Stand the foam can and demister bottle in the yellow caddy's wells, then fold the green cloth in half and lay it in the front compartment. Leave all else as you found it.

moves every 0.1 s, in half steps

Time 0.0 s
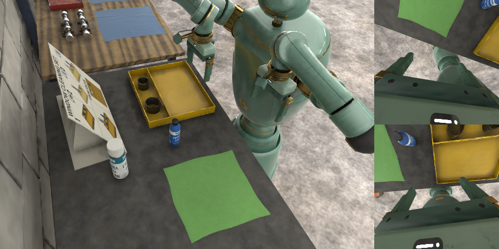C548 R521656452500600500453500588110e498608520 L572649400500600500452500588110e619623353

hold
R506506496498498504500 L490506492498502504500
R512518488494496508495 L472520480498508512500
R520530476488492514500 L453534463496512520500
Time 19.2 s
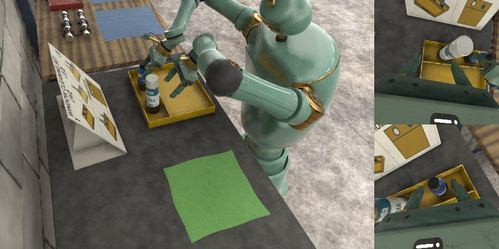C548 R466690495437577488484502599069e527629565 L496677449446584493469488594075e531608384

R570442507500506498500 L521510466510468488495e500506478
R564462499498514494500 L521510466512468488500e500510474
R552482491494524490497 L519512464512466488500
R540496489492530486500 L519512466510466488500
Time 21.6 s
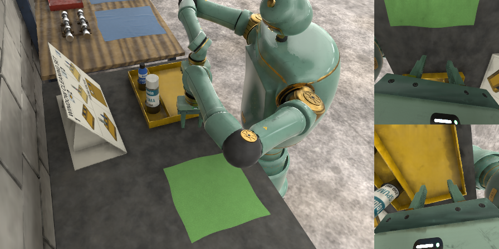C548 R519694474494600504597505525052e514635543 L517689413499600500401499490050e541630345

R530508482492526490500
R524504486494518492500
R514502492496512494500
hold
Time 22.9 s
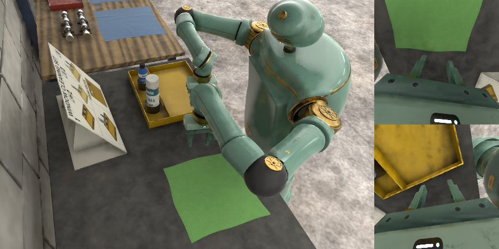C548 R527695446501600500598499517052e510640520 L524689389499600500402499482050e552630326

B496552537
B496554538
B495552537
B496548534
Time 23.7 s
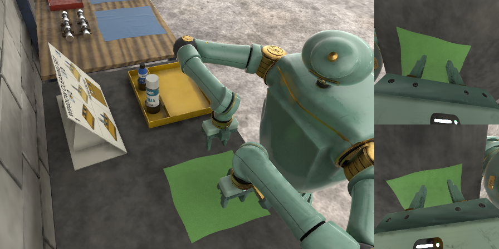C548 R539695396501600500594499534052e510640463 L546689339499600500406499465050e586630280

hold
hold
hold
hold
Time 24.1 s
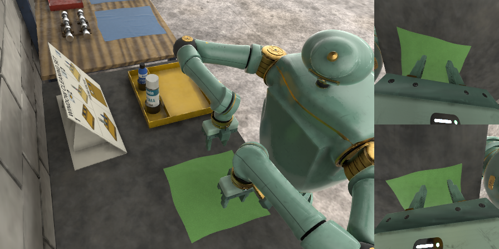C548 R539695396501600500594499534052e510640462 L546689339499600500406499465050e587630279

hold
hold
R488510494 L502518500
R474522486500498500500 L502540498
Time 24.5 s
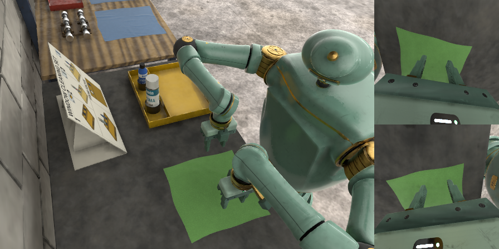C548 R538696396501600500594499534052e510640462 L546691339499600500406499465050e587630279

R462534479500498502500 L502558496500498500500
R454542477500498502500 L502570494
R460548479 L502574496500498500500
R470552484498498502500 L502570496
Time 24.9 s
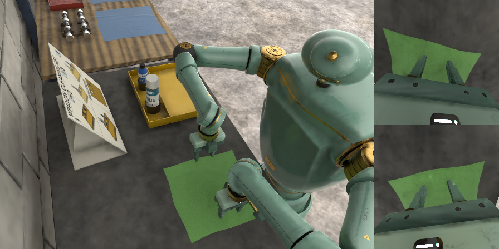C548 R529705391501600501593499535052e509645460 L547705339500600500407500464050e586639279

R484544492498498502500 L502558496
R498534498 L502546498
R502524500 L502532500
R502518502 L502520500
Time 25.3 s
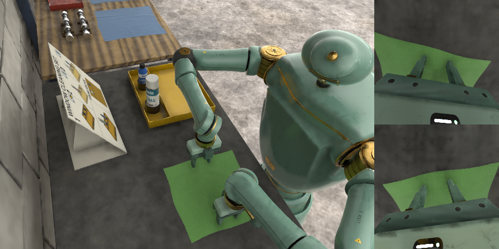C548 R527714390500600500593500536052e509649459 L547717338500600500407500464050e585645279

R500516500 L502518500
R500514500 L500516500
R500508500 L500518500
R500502500500500500497
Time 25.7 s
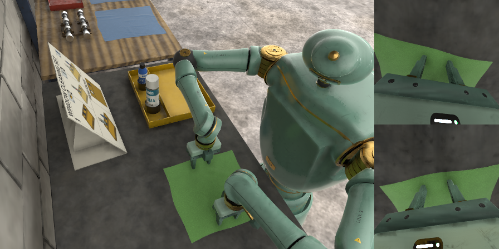C548 R527716390500600500593500536052e510651459 L547717338500600500407500464050e585646279

R500502500500500500496
R500502500500500500490
hold
R500502500500500498509
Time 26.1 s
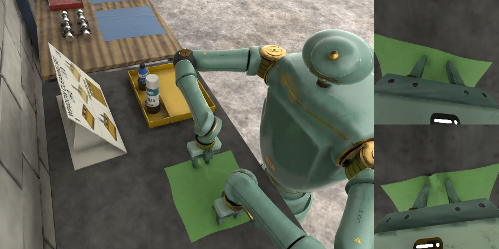C548 R527716390499600500593501536041e510651459 L547717338500600500407500464050e585646279

hold
hold
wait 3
R498504498500500500490 L500512502500498500490
R500506496500500500490 L500506502500498500490
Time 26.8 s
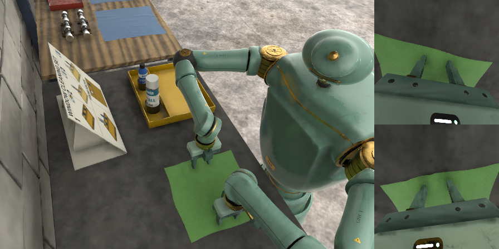C548 R527716390500600500593501536041e510651459 L547717338501600499407500464042e585646279

R500506500500500500490 L500506500500500502490
R500506502500500500490 L500506498502500502490
R500506500500500498490 L500504500502500500490
R500506500500500498490 L498504500500500500490
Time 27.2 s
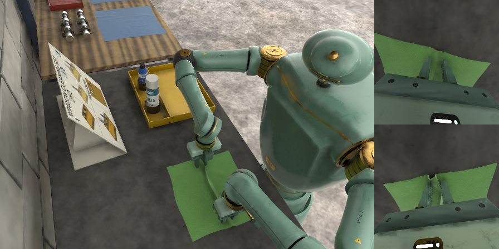C548 R527716390500600500593501536022e510651459 L547717338500600500407500464026e585646279

R500506500500500500490 L498504500500500500490
R500504502500500500490 L500504498500500502490
R502504502500500500493 L500504500500500500492
R502504500500500500494 L500502500500500500494
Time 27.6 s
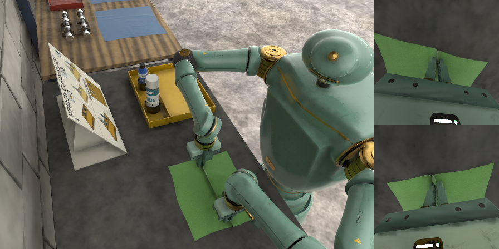C548 R526716390499600499593501536006e510651459 L547717338500600500407500464008e585646279

R502504502
L500500498
R502504504
R502504504502500498490
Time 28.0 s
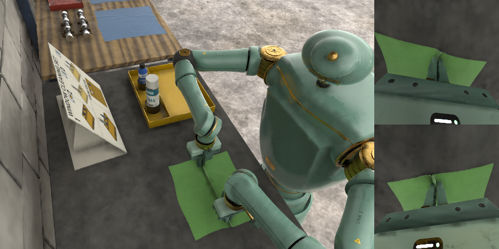C548 R526716390499600499593501536005e510651460 L547717338500600500407500464002e585646279

hold
hold
R504486504 L502478498
R504460506 L502452498
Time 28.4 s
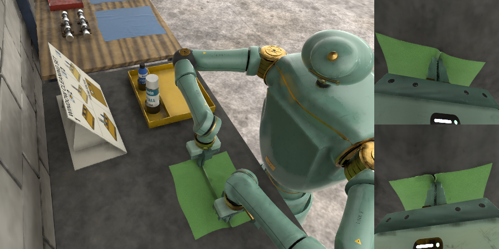C548 R526714390500600499593500536002e509650460 L547716338500600500407500464002e586645278

R502432504 L502430500
R502416502 L502416500
R500410502 L502410500
R498408504 L502410500
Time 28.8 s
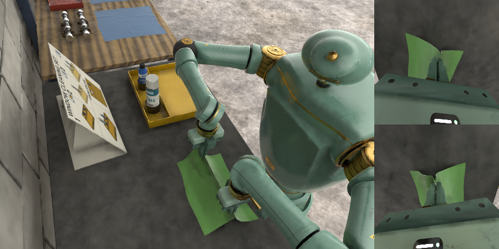C548 R527697390500600499593500536002e510639461 L547698338499600500407499464002e588635278

R494408506 L498410504
R488412512 L488412510
R472422524 L472420522
R457434535502502500500 L456432531498502498500
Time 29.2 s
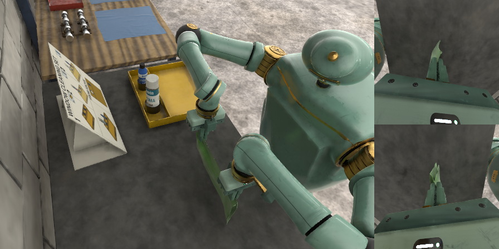C548 R523678393500600499593500536002e512628464 L544679340499600500407500464002e586624281

R445448545 L443448541
R441462547 L441462545500502500500
R453476539500502502500 L451474537
R468484528 L466484523
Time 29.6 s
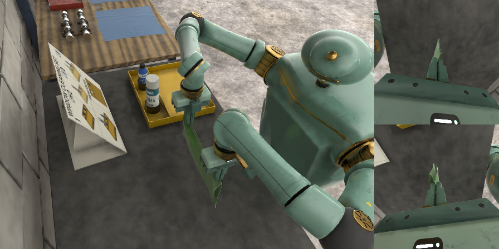C548 R512669402500600499594500535002e515623474 L532670349500600500406500465002e577618292

R484490514 L482492512
R496496504502502500500
L500502498
hold
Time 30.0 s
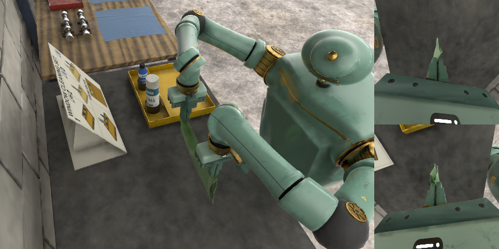C548 R510668404500600499594500534002e515622475 L529668351500600500406500465002e575617294

hold
hold
hold
hold
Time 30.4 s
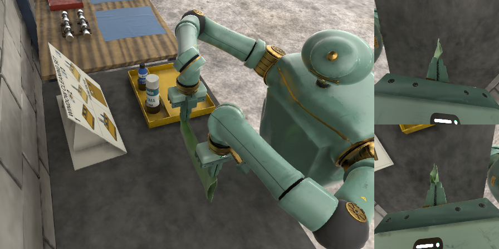C548 R510668404500600499594500534002e515622475 L529669351500600500406500465002e575617294

hold
B500499500
B499494500
B497488500
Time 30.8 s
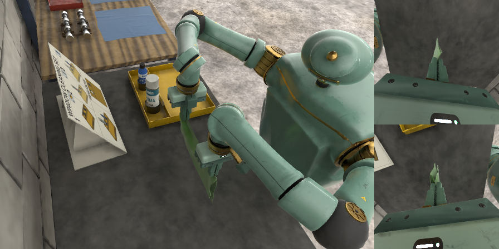C548 R510668404500600500594500534002e515622476 L529669351500600501406500465002e575618296

B496482500
B495475500
B494470501
B493465501
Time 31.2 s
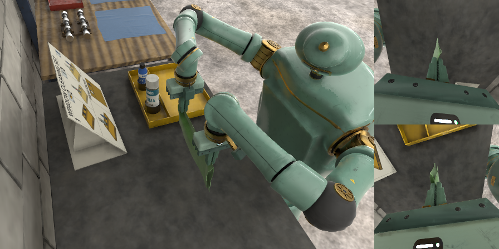C548 R508668413500600500594500534002e513622487 L528669360500600501406500465002e574618306

B492460500
B491455500
B490452500
B489449500
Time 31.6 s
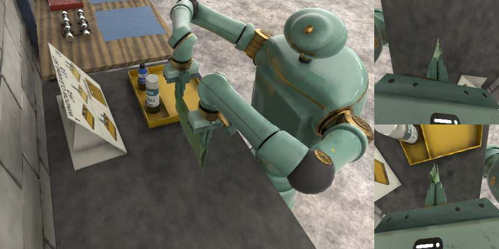C548 R505668435500600499594500534002e510622506 L524669382500600501406500465002e570618326

B489446500
B489445500
B489444500
B488443500
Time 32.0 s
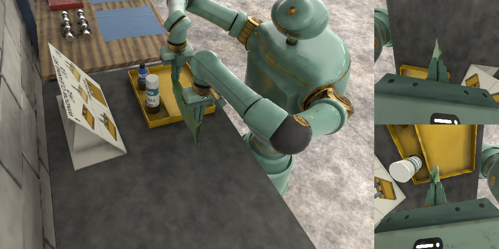C548 R500668459500600499594500534002e506622531 L520669407500600501406500465002e566618350

B488443500
B489444500
B489446500
B490449501
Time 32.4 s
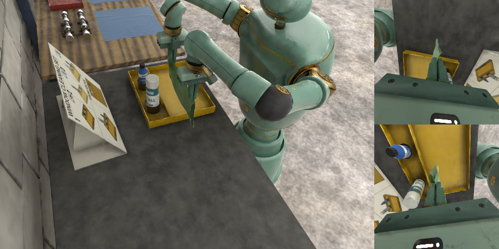C548 R496668484500600499594500534002e502622556 L516669432500600500406500465002e562618375

B490452501
B491456500
B492460500
B493465500
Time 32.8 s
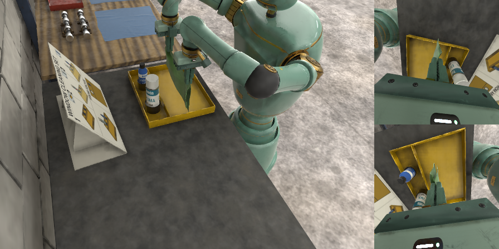C548 R494668502500600499594500535002e499622576 L513668449500600500406500465002e559617395

B494470500
B495475500
B496481500
B497487500
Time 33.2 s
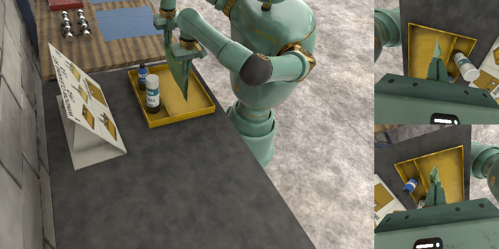C548 R491668516500600499594500535002e497622587 L511669463500600500406500465002e557618406

hold
hold
hold
hold
